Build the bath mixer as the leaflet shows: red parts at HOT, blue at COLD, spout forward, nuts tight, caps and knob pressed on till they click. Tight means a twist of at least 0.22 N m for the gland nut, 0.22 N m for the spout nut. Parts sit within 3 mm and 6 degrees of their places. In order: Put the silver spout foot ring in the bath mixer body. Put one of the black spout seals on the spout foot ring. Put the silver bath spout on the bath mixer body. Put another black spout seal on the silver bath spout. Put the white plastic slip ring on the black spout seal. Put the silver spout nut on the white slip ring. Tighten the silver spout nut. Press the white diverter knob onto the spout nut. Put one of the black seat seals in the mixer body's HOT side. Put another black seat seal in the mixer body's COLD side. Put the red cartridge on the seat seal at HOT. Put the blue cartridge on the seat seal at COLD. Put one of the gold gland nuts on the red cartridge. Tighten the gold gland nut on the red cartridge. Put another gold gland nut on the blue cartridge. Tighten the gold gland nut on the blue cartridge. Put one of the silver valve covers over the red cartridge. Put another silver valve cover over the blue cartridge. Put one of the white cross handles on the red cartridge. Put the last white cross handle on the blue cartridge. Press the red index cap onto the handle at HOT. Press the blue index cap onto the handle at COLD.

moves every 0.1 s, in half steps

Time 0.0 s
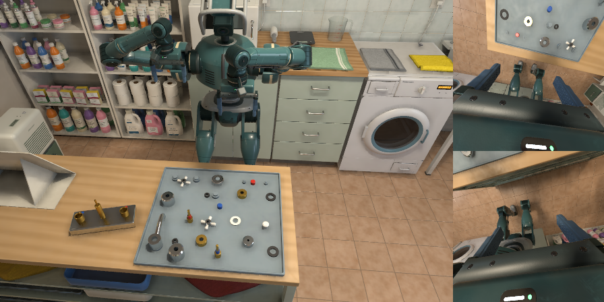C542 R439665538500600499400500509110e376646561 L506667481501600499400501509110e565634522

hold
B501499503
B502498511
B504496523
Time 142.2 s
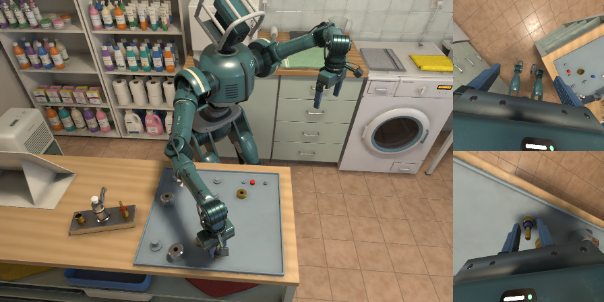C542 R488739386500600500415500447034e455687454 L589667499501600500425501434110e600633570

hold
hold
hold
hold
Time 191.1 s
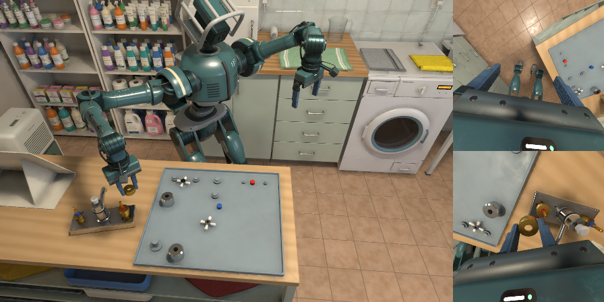C542 R408710429500600500419500441038e371661494 L570667500501600500425501434110e581633572

R395478478500504500500
R392484479
R390488478499504502500
R392492476499504502500
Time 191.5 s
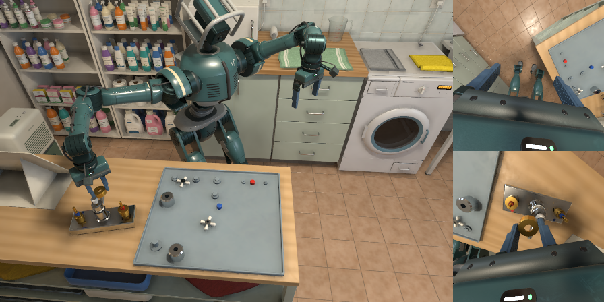C542 R384707424500600500418501443038e370659497 L570667500501600500425501434110e581633572

R393496477499504502500
R406514480
R425532482499502502500
R457538489
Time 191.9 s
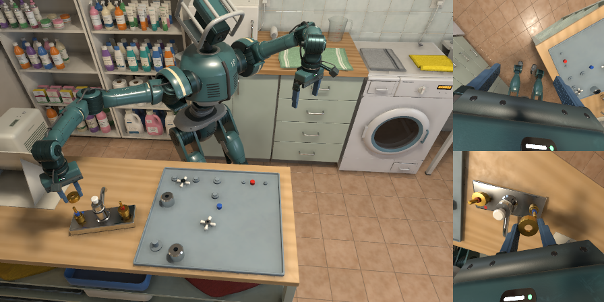C542 R364709420500600500416500445038e371660494 L570666500501600500425501434110e581633572

R484534495
R498522499
R503512500
hold
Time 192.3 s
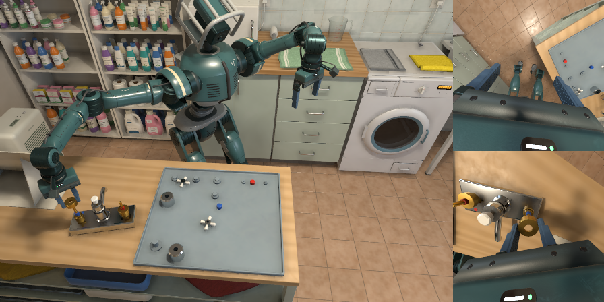C542 R362715419500600500416500445038e371661494 L570667500501600500425501434110e581633572

hold
R500500500
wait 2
R500514500
R499530502
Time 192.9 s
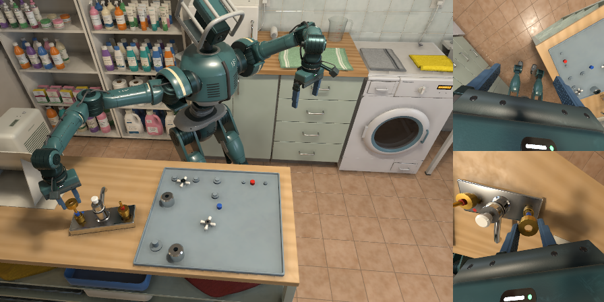C542 R361716419500600500416500445038e371661494 L570667500501600500425501434110e581633572

R499544502
R498548499
R501546498
R500540500
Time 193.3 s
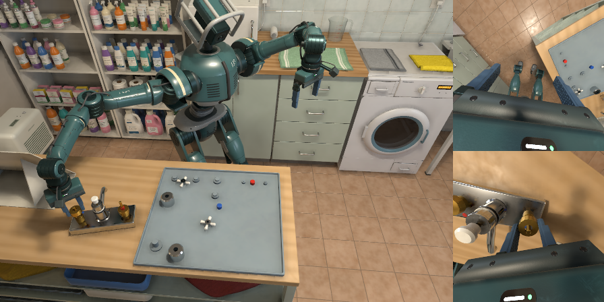C542 R361727419500600500416500445038e371663494 L570667500501600500425501434110e581633572

R499528502500502500500
R500516500
R500506500
hold
